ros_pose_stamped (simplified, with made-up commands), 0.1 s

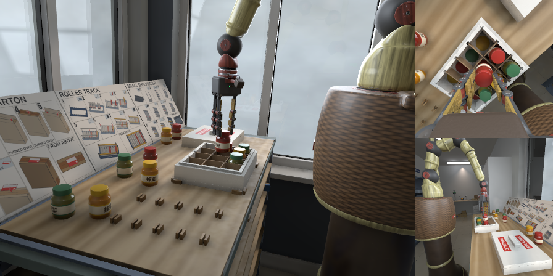R 502 38 163, 0 0 -100, -58 -82 0, 40. Base. Camera 102 972 395, 43 -87 -26, -89 -46 6
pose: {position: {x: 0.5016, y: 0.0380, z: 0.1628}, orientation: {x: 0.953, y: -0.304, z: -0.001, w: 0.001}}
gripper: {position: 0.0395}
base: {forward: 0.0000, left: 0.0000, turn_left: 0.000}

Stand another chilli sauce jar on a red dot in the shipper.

pose: {position: {x: 0.5013, y: 0.0373, z: 0.1431}, orientation: {x: 0.953, y: -0.304, z: -0.001, w: 0.001}}
gripper: {position: 0.0316}
